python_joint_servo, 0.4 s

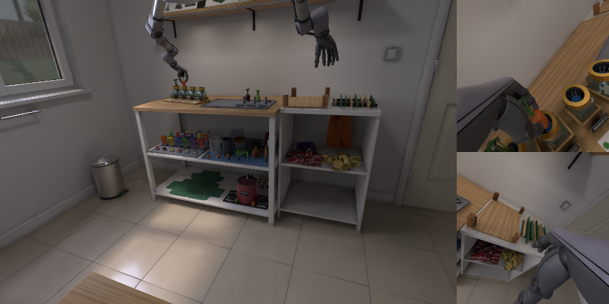R joints -42 68 107 27 -23 42, 354 -517 1131, 0 0 -100, 100 0 0, 96, tips 15 -12 123, 26 105 124, 5 106 125, -16 106 122, -40 102 103. L joints 1 48 53 87 -41 -54, 376 641 1017, 1 -4 -100, -100 10 -1, 24, tips 15 -26 124, 22 -65 125, 5 -64 125, -12 -41 59, -28 -39 53. Torso joints 783. Base. Camera -896 -1053 1206, 67 65 -37, 68 -73 -6
right.servo_j([-0.735, 1.179, 1.861, 0.464, -0.402, 0.741])
right.gripper.move(0.096)
right.move_thumb(0.015, -0.012, 0.123)
right.move_index(0.026, 0.105, 0.124)
right.move_middle(0.005, 0.106, 0.125)
right.move_ring(-0.016, 0.106, 0.122)
right.move_little(-0.040, 0.102, 0.103)
left.servo_j([0.024, 0.838, 0.931, 1.526, -0.718, -0.946])
left.gripper.move(0.024)
left.move_thumb(0.015, -0.026, 0.124)
left.move_index(0.022, -0.065, 0.125)
left.move_middle(0.005, -0.064, 0.125)
left.move_ring(-0.012, -0.041, 0.059)
left.move_little(-0.028, -0.039, 0.053)
torso.move(0.783)
base.move(0.000, 0.000, 0.000)

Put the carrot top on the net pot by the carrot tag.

right.servo_j([-0.734, 1.179, 1.861, 0.465, -0.402, 0.740])
left.servo_j([0.159, 0.779, 0.716, 1.549, -0.743, -1.122])
left.gripper.move(0.008)
left.move_thumb(0.015, -0.031, 0.124)
left.move_index(0.022, -0.062, 0.125)
left.move_middle(0.005, -0.062, 0.124)
left.move_ring(-0.012, -0.042, 0.060)
left.move_little(-0.027, -0.039, 0.054)
